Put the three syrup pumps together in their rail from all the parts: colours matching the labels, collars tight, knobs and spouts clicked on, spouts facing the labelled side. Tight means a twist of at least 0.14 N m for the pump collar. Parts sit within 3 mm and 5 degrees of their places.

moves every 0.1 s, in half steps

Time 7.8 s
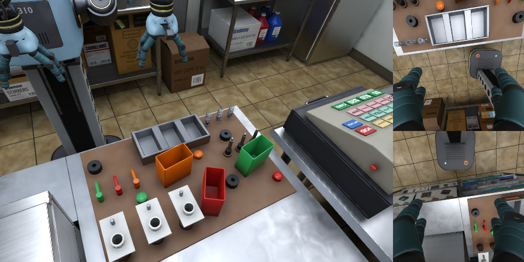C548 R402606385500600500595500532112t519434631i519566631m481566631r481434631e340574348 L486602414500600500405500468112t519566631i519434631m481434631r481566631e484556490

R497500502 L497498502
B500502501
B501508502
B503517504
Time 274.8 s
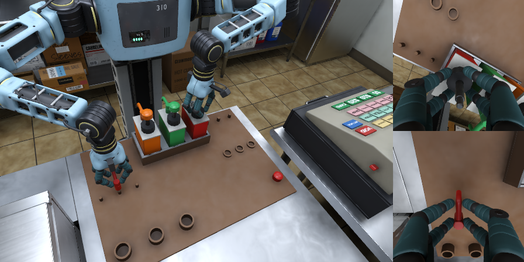C548 R457655340503600494589500546011t519486631i519514631m481515631r481486632e384590368 L516634394499600501443500418016t522514629i519482631m481487629r481519630e572564443

Rm500493497r500508497 Lt496491497i501521491m501512495r501481492
Rt500505498i500493497m500490496r500510496 Lt496492497i501520492m501511496r501482493
Rt500511495i500484493m500482492r500518492 Lt496494498i502517494m502508497r502485495
Rt500515492i500477488m500474487r500526486 Lt495495498i502516494m502507497r502487495
Rt500514493i500478488m500472485r500528485 Lt495496498i502515495m502505498r502488496
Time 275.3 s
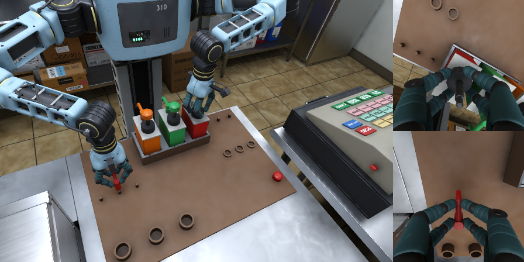C548 R457655340503600494589500546004t519490629i519510629m481514631r481486631e384590368 L516634394499600500443500418017t522514630i519482631m481486629r481519630e572564443

Rt500514493i500477487m500471484r500529484 Li502514495m502504498r502489496
Rt500515493i500476486m500470483r500530483 Lt496497499i502513496m502504499r502489497
Ri500475486m500469483r500531482 Lt496496498i503517493m503506498r503486495
Lt496495498i503519492m503507497r503484494
Ri500476486 Li503519492m503507497r503484494
Rm500470484r500530483 Lt496494498i503519493m503507498r503483494
Li503520492m503508497r503483494
Rt500514493i500477487m500471484 Li503519492m503508497r503483493
R502488501 L502504501t499497499i502510497m502504499r502491498
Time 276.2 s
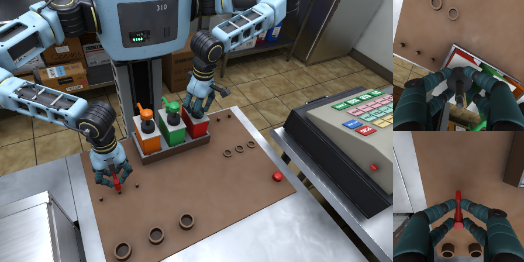C548 R457655340503600494589500546003t519490629i519509629m481514631r481486631e384590368 L516634393499600500443500418016t522515629i519482631m481486629r481520630e572564443

R502468501r500529484 Lt500500499i500500501m500500499r500501500
R504438502 L502502501t500502500i500498500m500498500r500502500
R503408504502500501500 Lt499505500i500496500m500495500r500504500
R507386508 Lt498511501i500492499m500488501r500509500
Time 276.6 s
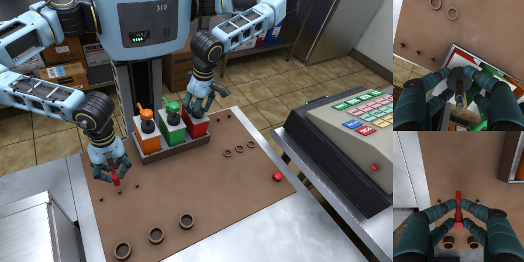C548 R458646340503600494589500546003t519490629i519509629m481514631r481486631e383588368 L516634393499600501442500418021t523516629i519479631m481485629r481522630e572564443

R512376515 L504502502t498514502i500491500m500485502r500510501
R523376530504500502500e523458490 L504490502t496513502i500494500m500484502r500504501
R534380543e535456484 L504466502497500501500t497505501i500498500m500492501
R545390557503500504500e546458481 L510438498497484501500i500499500m500498500r500499500
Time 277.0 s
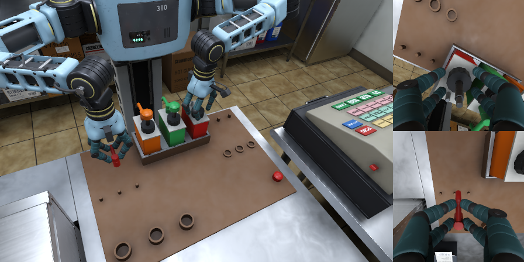C548 R461626344503600495589500546003t519490629i519509629m481514631r481486631e386581367 L516632393499600500441500419043t519530631i519472631m481470631r481529631e573563444

R556404570503500504500t500514494m500471483r500530483e560458479 L521416490496460498500m500501500
R566420582504500502500 L540418480496438498500i500498500m500500501r500501500
R573436590504500502500 L560438468495424497500i500499500
R578452597504500502500i500478488m500471484r500529484 L576468458494418499500
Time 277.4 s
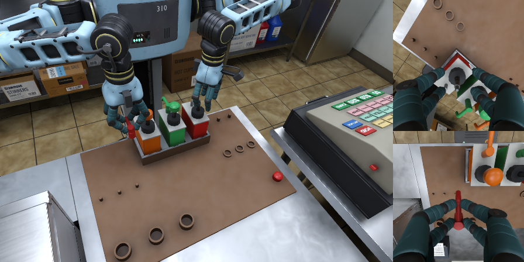C548 R471611357502600496589500546003t519490629i519509629m481514631r481486631e396575363 L522619390500600498469498405043t519530631i519470631m481470631r481529631e573558448

R583466601504500502500t500513494i500479489m500472485r500528485 L586498452494416499500e509496514
R583476604504500500500 L588520451493414501500
R585482605504500500500t500512495i500480490m500474486r500527486 L587534453493414501500m500500499
R582490606r500526486 L585544454493414501500
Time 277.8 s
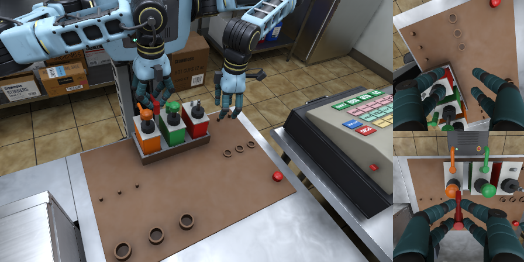C548 R485606373500600498589501545003t518490630i519510629m481514631r481486631e412570361 L537621381501600495519495402043t519530631i519470631m481470631r481530631e575559450

R584496607504500500500t500511495i500481490 L580550454490414502500
R582510603m500475487r500525487e600484516 L580554454490414502500
R579526600504500500500i500482491 L579554456490414502500
R568546587t500510496m500476488r500524488 L579554456489414503500
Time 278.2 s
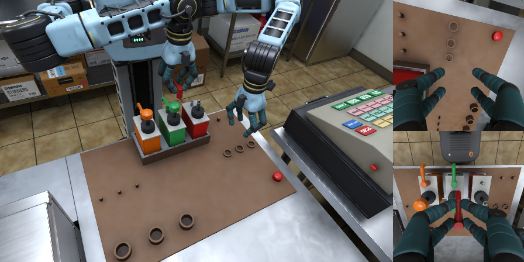C548 R500607391499600499589501545003t518490630i519510630m481514631r481486631e430567364 L551630373503600492565492425043t519530631i519470631m481470631r481530631e576563448

R553568571i500483492 L578554455489414503500e495524479
R536576548504500497500 L579554453488416505500
R517574527 L579554453488416505500
R505554512t500509496i500484492m500477489r500523489 L579554453488416505500
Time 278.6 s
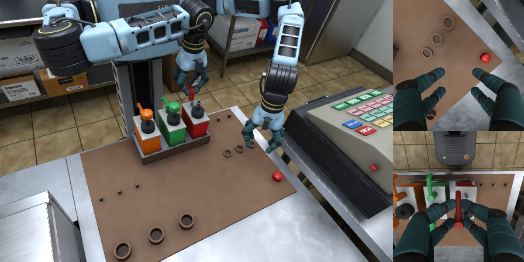C548 R507619400499600500589501545003t518490630i519510630m481514631r481486631e440571366 L565639365504599488594492467043t519530631i519470631m481470631r481530631e575568445

R499530506m500478489 L578556455488414505500
Ri500485492r500522489 L578556455487414507500
R499502502500500500500 L575556456486414509500
L569554459487424507500
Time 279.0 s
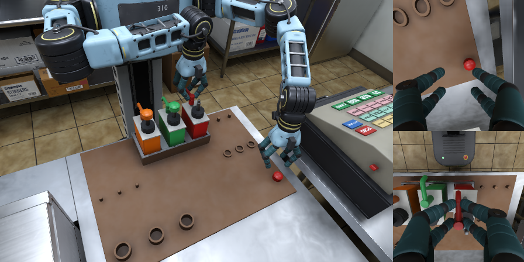C548 R508623401500600501589500545003t518490630i519510630m481514631r481486631e440573365 L578647357506599486599496512043t519530631i519470631m481470631r481530631e572575439

L556550466488440505500
L539538477492460503500
hold
L504508497
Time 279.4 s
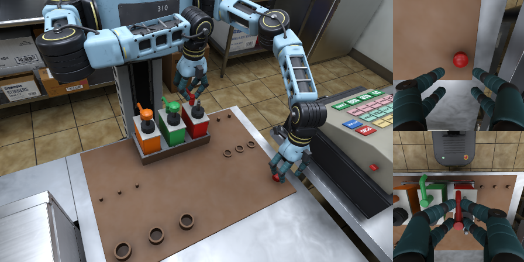C548 R508623401499600501589500545003t518490630i519510630m481514631r481486631e440573366 L587655352507598483590501544043t519530631i519470631m481470631r481530631e569582434

hold
hold
hold
hold
hold
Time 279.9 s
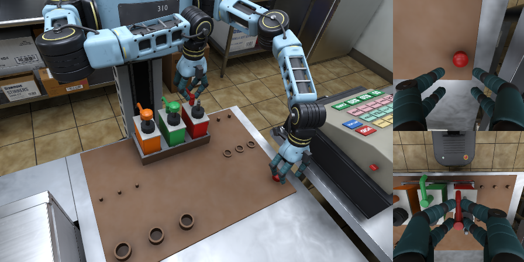C548 R508623401499600501589500545003t518490630i519510630m481514631r481486631e440573366 L588656351508598483589501546043t519530631i519470631m481470631r481530631e568582434

R496500500
L496498500
R496500500
hold
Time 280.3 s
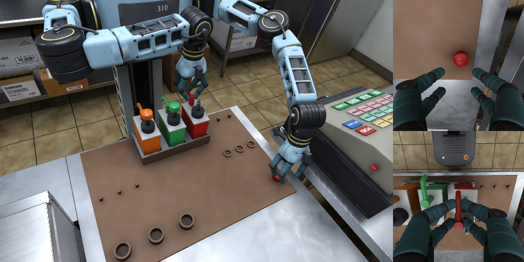C548 R507623400499600501589500545003t518490630i519510630m481514631r481486631e440573365 L588656351508598483589501546043t519530631i519470631m481470631r481530631e568582434

hold
hold
R498502512500502500500 L498508504
R500506522 L502518505
R502510530500502500500 L502530505499500497500
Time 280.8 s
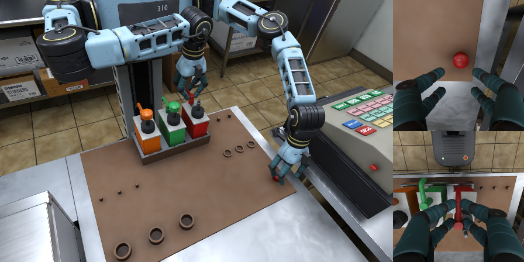C548 R508624403499600501589500545003t518490630i519510630m481514631r481486631e441573366 L588658351508598483589501546043t519530631i519470631m481470631r481530631e568583434

R505512534500502500500 L503536506
R504510531 L500536504
R501508523502502501500 L498534504t500494500i500506500m500505500r500494500
R499508515 L496526503t500497500i500504500m500503500r500496500
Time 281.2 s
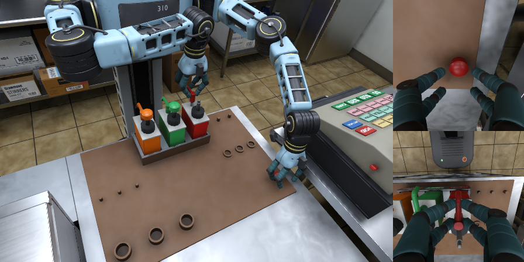C548 R509625407499600501590501544003t518490630i519510630m481514631r481486631e444574367 L588664352509598482589500546038t519527631i519473631m481472631r481527631e567587433

R498508508 L496520503t500488497i500518495m500518496r500482495
R498508504 Lt500495500i500505500m500504500r500495500
R497508501 Lt500496501i500500501m500503501r500496501
R497510501 Lt500497500i500504500m500502500r500498500
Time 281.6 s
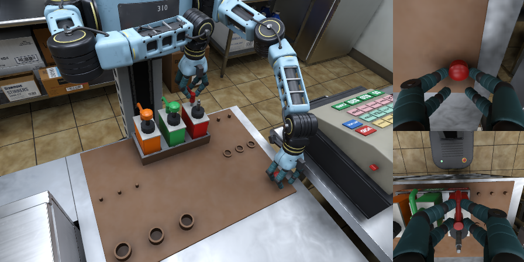C548 R509627408499600502590501543003t518490630i519510630m481514631r481486631e444575367 L588666352509598482589500545029t519522631i519477631m481479630r481519631e567588433

R497512501 Lt500486495i500522492m500520493r500480492
R497514501 Lt500477490i500536482m500533483r500467482
R497516501 Lt500478490i500536481
R497516501 Lt500478491i500534483m500517491r500484491
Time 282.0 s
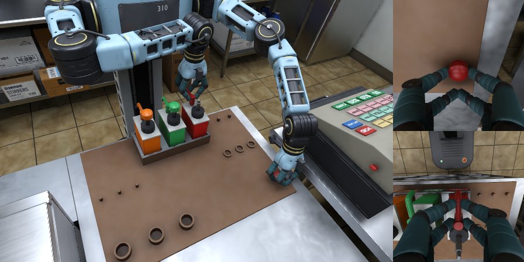C548 R509630408499600502590501543003t518490630i519510630m481514631r481486631e444576367 L588666352509598482589500545025t519520630i519479630m481494625r481504625e567588433

R497516501 L499492502t500482493i500529487m500512494r500488494
R497514501 L499482502t500484494i500527489m500510496r500491496
R497512501 L497470501t500486495i500524491m500507497r500493497
R497508501 L496462503t500488496i500522492m500505498r500495498
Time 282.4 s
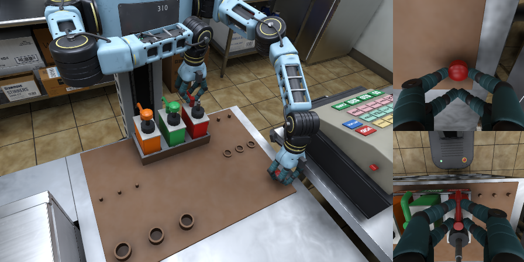C548 R509632408499600502590500543004t518490630i519510630m481514631r481486631e444577367 L588663352509598482589500546026t519520630i519478631m481493626r481505626e567587433

R497508501 L496462503t500489497i500520493m500504499r500497499
Rm500477488r500523488 Lt500490498i500518494m500502500r500498500
L497486501t500491498i500517495m500501500r500499500
R498502499t500510496i500483492m500476488r500525488 Lt500491498i500515495m500500499r500501500
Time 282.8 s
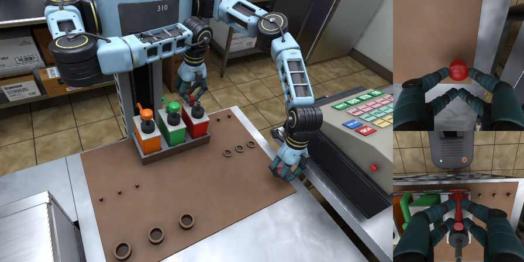C548 R509632408499600502590500543004t518490630i519510629m481514631r481486631e444577367 L588659352509598482589500545026t519521631i519479631m481492627r481506627e568584434

R497498501i500482492m500475487r500526487 Lt500493498i500513497m500498501r500502501
R497496501t500511495i500481491m500474486r500526486 Lt500494498i500510497m500496501r500504501
R497492501i500482491 Lt500495499i500509498m500495502r500505502
Rt500510495m500475487r500525487
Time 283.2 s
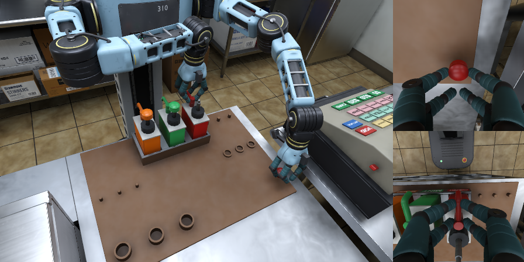C548 R509631408499600502590501543003t518490630i519510630m481514631r481486631e444577367 L588659352509598482589500545027t519522631i519478631m481488629r481510628e568584434

Li500511497m500499501r500501501
R497496501 Lt500493498i500512496m500501499
R497498501498500499500t500511496m500474487r500527486 Lm500501499r500499499
Rt500512495i500480490m500473485r500528485 Li500510497
R497498501m500472485 Lt500494498m500499500
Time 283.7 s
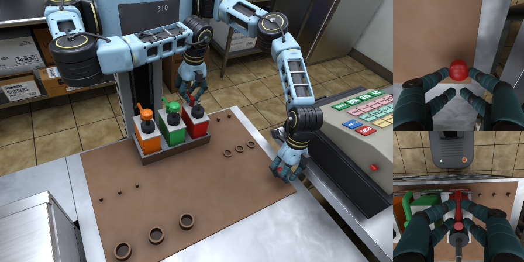C548 R509631408499600502590501543003t518490630i519509630m481514631r481486631e444577367 L588659352509598482589500545027t519522631i519479631m481489628r481510628e568584434

Ri500481490m500473486 Lt500493498i500511497m500501500r500499500
R497498501t500511495i500482490m500474486r500526486 Lt500492498i500514496m500502500r500498500
R496500503t500510496i500483491m500475487r500525487 Lt500491497i500516495m500504499r500496499
R496504503t500505498i500491496m500487494r500514494e496496498 L493490505i500515495
R496504503t500501500i500500501m500500501r500501500 L485474508i500513496m500501500r500499500
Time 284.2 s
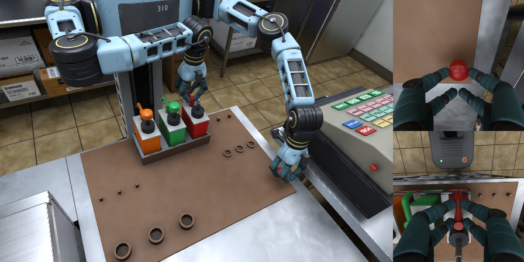C548 R508631408499600502590501544004t518490630i519510630m481514631r481486631e444577367 L588659352509598482589500545026t519521631i519479631m481491628r481507628e569584434

R496504503t500498500i500502500m500502500r500498500 L467456516500508500500t500493498i500512496m500499500r500502500
Rt500496500i500504500m500504500r500496500 L442442529502520501500i500511497m500497501r500503501
Rt500491500i500509500m500507499r500492499 L422434538504530502500t500494499r500503501
Rt500490500i500510500m500507499 L408432542504538502500r500501501e522442541
